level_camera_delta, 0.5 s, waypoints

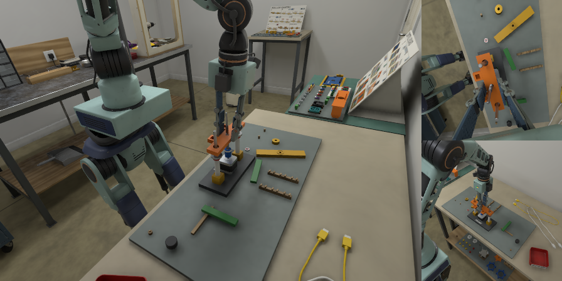R 22 318 546, -9 100 3, 85 10 -52, 32. Base. Camera 475, -4 53 84, 100 7 0

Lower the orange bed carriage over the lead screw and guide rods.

R500502500500499500468 B500500500
